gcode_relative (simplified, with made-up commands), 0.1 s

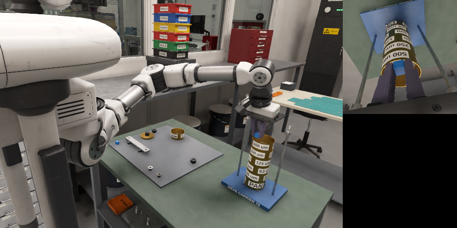R 743 -260 1098, 25 -1 -97, 7 100 1, 15. Base. Camera 8 -515 1440, 69 62 -37, 68 -73 4

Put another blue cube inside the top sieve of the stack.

G91 G1 X13.0 Y-1.4 Z-3.7 A0.0 B0.0 C0.0 S12.1
